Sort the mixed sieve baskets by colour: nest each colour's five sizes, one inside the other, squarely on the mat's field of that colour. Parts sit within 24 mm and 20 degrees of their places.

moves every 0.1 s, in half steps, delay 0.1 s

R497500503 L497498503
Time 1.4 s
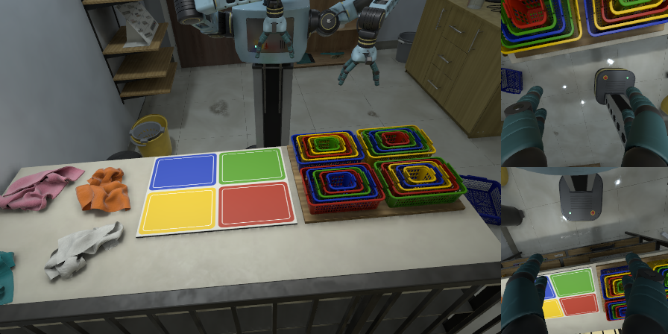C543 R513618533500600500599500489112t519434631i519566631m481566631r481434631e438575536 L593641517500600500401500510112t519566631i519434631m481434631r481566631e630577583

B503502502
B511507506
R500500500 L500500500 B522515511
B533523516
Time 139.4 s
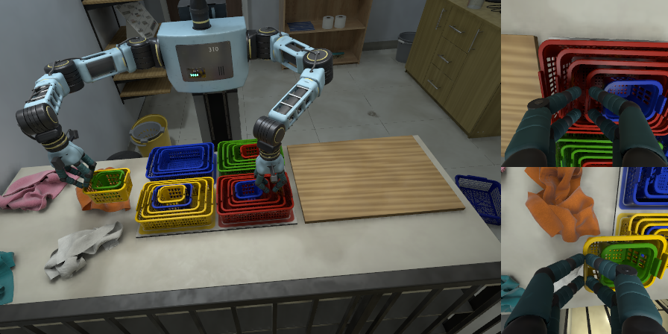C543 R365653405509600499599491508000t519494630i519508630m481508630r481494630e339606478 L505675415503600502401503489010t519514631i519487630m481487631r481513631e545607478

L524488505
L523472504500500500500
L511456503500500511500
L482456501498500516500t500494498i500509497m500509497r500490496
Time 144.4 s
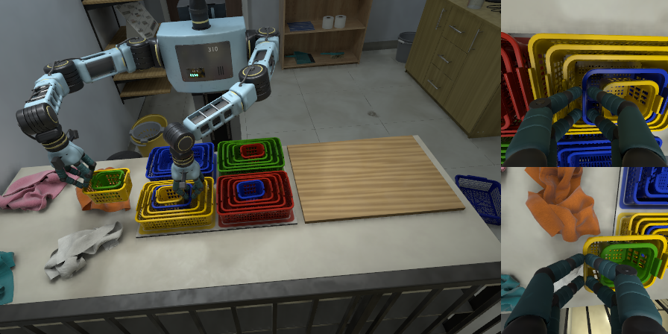C543 R365653404509600499599491508000t519494630i519507630m481508630r481494630e339606478 L440677412495600500400495492006t519511631i519489631m481489631r481511631e495612467

Lt500496500r500495500
Lt500497499i500506498m500505498r500494498
Lt500489494i500519490m500519490r500481490
Lt500481488i500530480m500530480r500470480
Ri500467475m500467475 L503498503t500479486i500533476m500533476r500467476
L503490503t500480488i500532477m500532477r500468477
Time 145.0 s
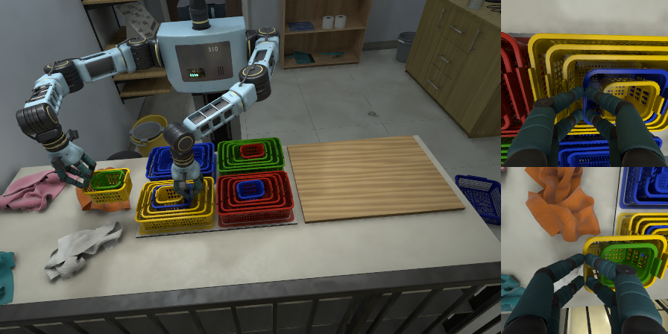C543 R365653404509600499599491508000t519494630i519507630m481508630r481494630e339606478 L440677412495600500400495491000t519507630i519493630m481493630r481507631e495612467

L503482503499500501500i500531478m500531478
L503468503
L503456503500500503500
L503440503500500503500
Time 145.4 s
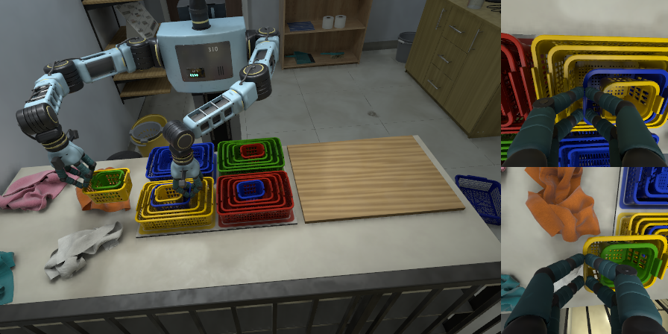C543 R365653404509600499599491508000t519494630i519507630m481507630r481494630e339606478 L440674412495600499401495491000t519507629i519493630m481493630r481507630e496611467

L501424504500500503500
L501408504500500503500
L501400510
L502414531
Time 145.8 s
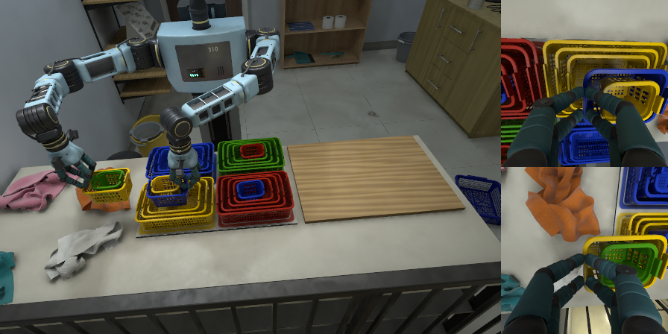C543 R365653404509600499599491508000t519494630i519507630m481507630r481494630e339606478 L439663412493600499401493491000t519507629i519493630m481493630r481507630e497607467

L500438558
L497462593e565466502
R507498504 L497480620
R531498507 L495490639
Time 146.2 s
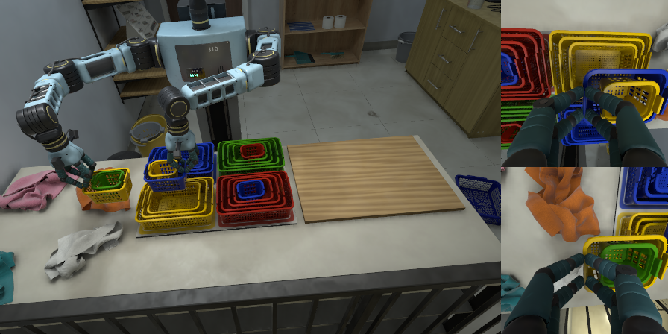C543 R365653404509600499599491508000t519494630i519507630m481507630r481494630e339606478 L439653420493600499401493491000t519507629i519493630m481493630r481507630e503600467

R563498509 L497498648
R600498510e526494473 L495502650
R627498513e535490467 L495508647503502500500
R642498515 L497512626
